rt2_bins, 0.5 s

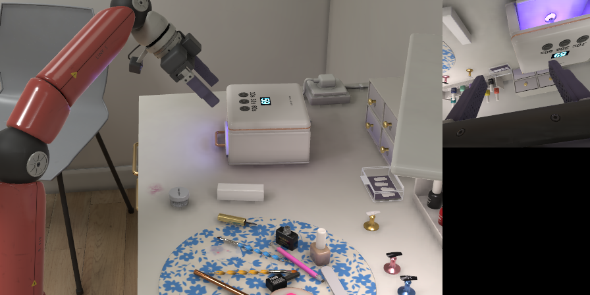R 535 -70 179, 43 -49 -76, 76 65 1, 85. Camera -407 -877 752, 67 56 -50, 63 -77 -2

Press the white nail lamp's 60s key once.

0 119 129 132 128 128 128 46
